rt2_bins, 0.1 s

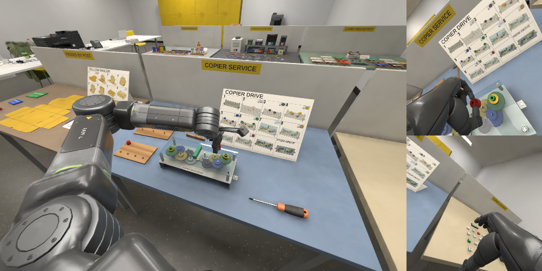R 406 -412 223, 42 2 -91, 91 5 42, 96, tips 15 -12 123, 21 106 124, 4 106 125, -13 107 122, -28 104 102. L 462 279 151, -1 0 -100, -93 -36 0, 8, tips 18 -30 107, 18 -62 108, 6 -44 63, -10 -43 56, -22 -42 51. Base. Head 37 38. Camera 82 51 588, 60 47 -64, 60 -80 -3

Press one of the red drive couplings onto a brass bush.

0 128 128 128 128 128 128 0 128 128 128 128 128 128 128 128 128 128 128 128 128 128 128 132 121 127 128 128 128 255 128 128 128 128 128 128 128 128 128 128 128 128 128 128 128 128 128 128 128 128
